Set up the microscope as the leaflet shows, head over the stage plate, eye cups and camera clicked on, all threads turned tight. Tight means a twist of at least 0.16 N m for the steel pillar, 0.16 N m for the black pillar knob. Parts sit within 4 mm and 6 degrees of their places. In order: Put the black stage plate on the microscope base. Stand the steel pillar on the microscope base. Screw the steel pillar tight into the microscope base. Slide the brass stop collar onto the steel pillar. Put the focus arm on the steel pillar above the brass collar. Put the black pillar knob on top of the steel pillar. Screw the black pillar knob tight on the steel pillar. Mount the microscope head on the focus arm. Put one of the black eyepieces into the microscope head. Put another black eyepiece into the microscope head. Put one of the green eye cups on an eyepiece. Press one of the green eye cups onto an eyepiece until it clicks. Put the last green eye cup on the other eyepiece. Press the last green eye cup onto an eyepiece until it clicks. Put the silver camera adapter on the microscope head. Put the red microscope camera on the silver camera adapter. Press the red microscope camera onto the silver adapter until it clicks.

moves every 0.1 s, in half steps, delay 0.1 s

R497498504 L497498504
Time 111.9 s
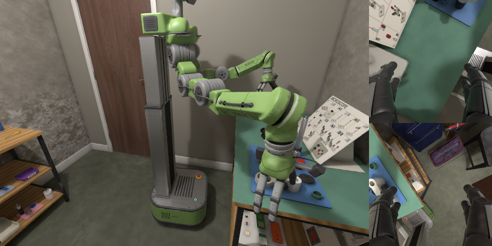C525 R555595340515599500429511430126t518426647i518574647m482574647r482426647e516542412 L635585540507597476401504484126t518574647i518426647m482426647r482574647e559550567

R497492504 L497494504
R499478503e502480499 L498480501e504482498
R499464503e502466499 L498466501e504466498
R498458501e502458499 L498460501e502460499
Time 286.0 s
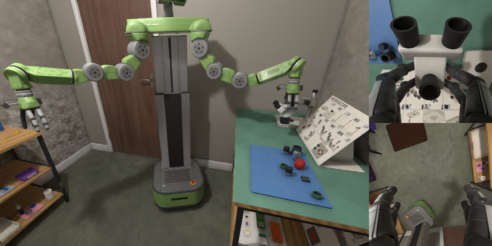C525 R309588444504599486413511549126t518426647i518574647m482574647r482426647e366532500 L656593507509599496532501595049t519531646i518467646m482467646r482532646e582555534

L533454617503504492500
L532450616506506499500
L530448615508508506500
L527442616508506510500
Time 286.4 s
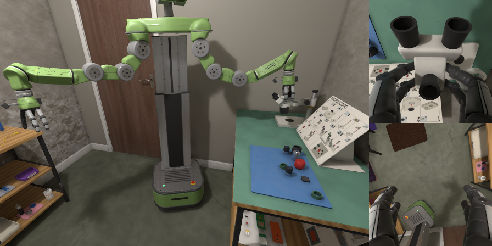C525 R309588444504599486413511549126t518426647i518574647m482574647r482426647e366532500 L664585531516599496535498594049t519531646i518467646m482467646r482532646e584554545

L523440615507504515500
L521438614506500516500
L519440607504496515500
L514442597502490511500
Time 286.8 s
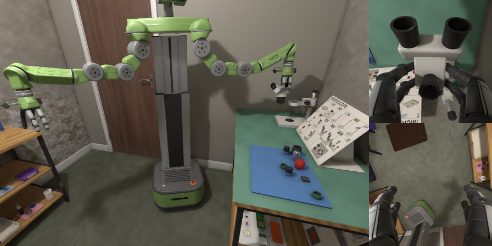C525 R309588444504599486413511549126t518426647i518574647m482574647r482426647e366532500 L669576552509600499539497592049t519531646i518467646m482467646r482532646e593539555

L507452578500486507500
L503466560499484502500
L500480539500486500500
hold
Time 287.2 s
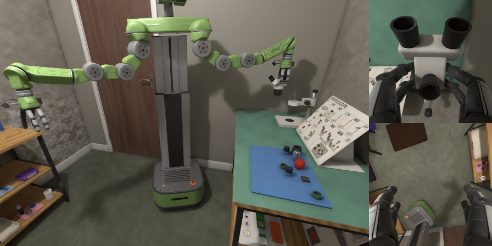C525 R309587444504599486413511549126t518426647i518574647m482574647r482426647e366532500 L672566571502600499530500595049t519531646i518467646m482467646r482532646e598527564

L498490503
hold
hold
L496492502501500503500
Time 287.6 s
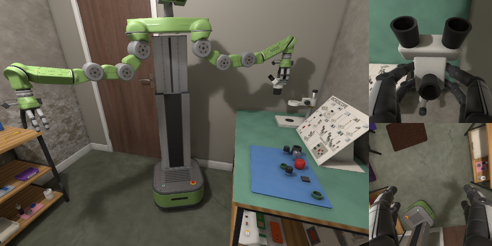C525 R309588444504599486413510549126t518426647i518574647m482574647r482426647e366532500 L673566573502600500527500596049t519531646i518467646m482467646r482532646e598527565

B501501500
B505507500
B514519500
B524532500
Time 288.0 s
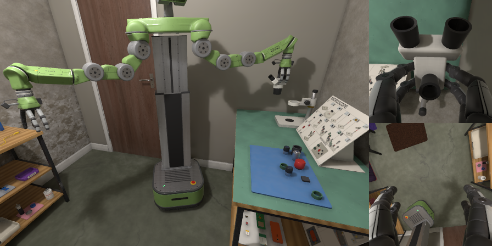C525 R309588443504599486413511549126t518426647i518574647m482574647r482426647e367532499 L673566573502600500527500596049t519531646i518467646m482467646r482532646e600526564

B531540500
B533543500
B530540500
L496490502 B523531500
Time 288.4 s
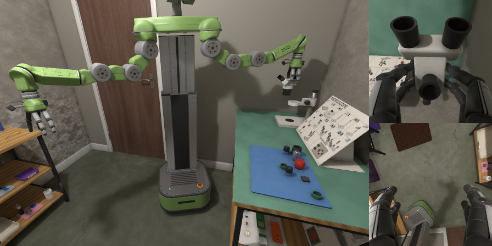C525 R326587433504599486413511549126t518426647i518574647m482574647r482426647e383532490 L690566563502600500527500596049t519531646i518467646m482467646r482532646e616526555

B513518500
hold
hold
hold
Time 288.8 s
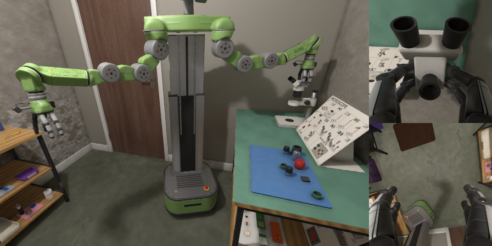C525 R337587427503599486413510549126t518426647i518574647m482574647r482426647e392531484 L701567557501600500527499596049t519531646i518467646m482467646r482532646e625526549

hold
L508502491501500503500
L509500494
hold
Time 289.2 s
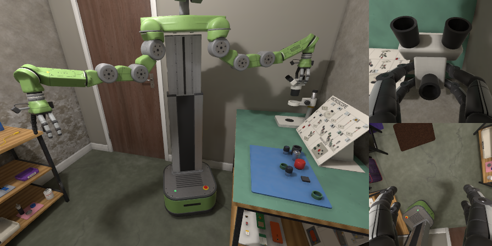C525 R334588429504599485413511549126t518426647i518574647m482574647r482426647e392532485 L697565559502600500527500596049t519531646i518467646m482467646r482532646e625526549

hold
hold
hold
L497506505501500503500i500550475r500454479
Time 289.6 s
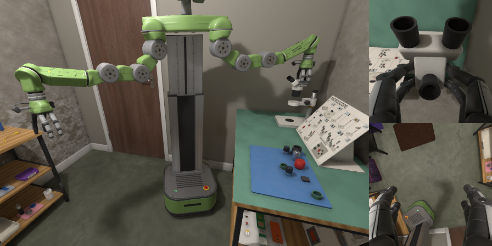C525 R335587428504599486413510549126t518426647i518574647m482574647r482426647e392532484 L699566558502600500527500596049t519531646i518467646m482467646r482532646e625526549

L502524504
L503540507501500506500
L503540509
L500526507
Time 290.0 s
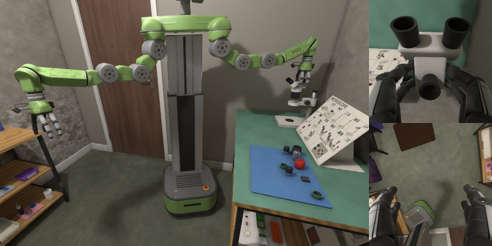C525 R335588428504599486413510549126t518426647i518574647m482574647r482426647e392532484 L699571559500600500527500596049t519531646i518467646m482467646r482532646e625528550

L497508505
L493496503
L494496501
L497498501
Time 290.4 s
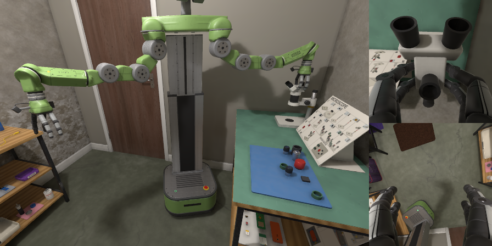C525 R335587428504599486413510549126t518426647i518574647m482574647r482426647e392532484 L700576560500600500527500596049t519531646i518467646m482467646r482532646e625531550

L497504501
L496506502
L496502502
L495502504
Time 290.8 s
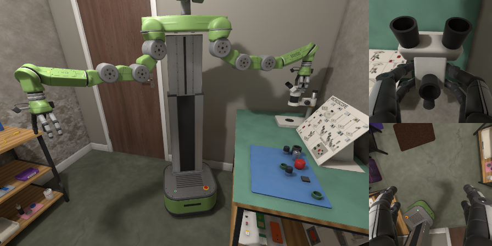C525 R335588428504599486413510549126t518426647i518574647m482574647r482426647e392532484 L700578559500600500527500596049t519531646i518467646m482467646r482532646e625532550

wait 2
L496502502
L496500502
L496492502
L496484502
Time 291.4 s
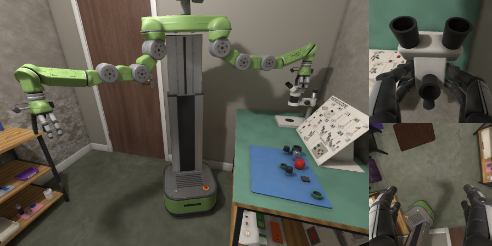C525 R335588428504599486413511549126t518426647i518574647m482574647r482426647e392532485 L700578559500600500527500596049t519531646i518467646m482467646r482532646e625532550

L496478502
L496472502
L496476502
hold
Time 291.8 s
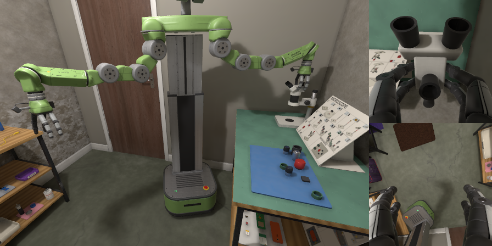C525 R335587428504599486413510549126t518426647i518574647m482574647r482426647e392532484 L700577559499600500527500596049t519531646i518467646m482467646r482532646e625531550

L496488502
hold
hold
hold
L494490501
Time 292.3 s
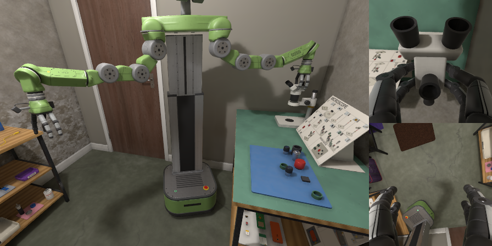C525 R335587428504599486413510549126t518426647i518574647m482574647r482426647e392532484 L700575559500600500527500596049t519531646i518467646m482467646r482532646e625530550

L492488502
L492488502
hold
hold
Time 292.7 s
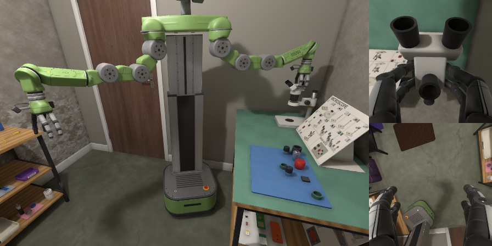C525 R335588428504599486413510549126t518426647i518574647m482574647r482426647e392532484 L699575559500600500527500596049t519531646i518467646m482467646r482532646e625531550

L497492501
L501498498
L504504498
L501504498
L499500502
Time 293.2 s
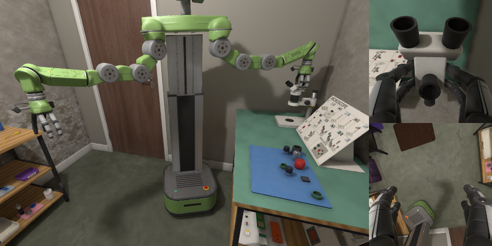C525 R335588428504599486413510549126t518426647i518574647m482574647r482426647e392532484 L700576559499600500527500596049t519531646i518467646m482467646r482532646e626531550

L496504502
L495508504
L496506502
hold
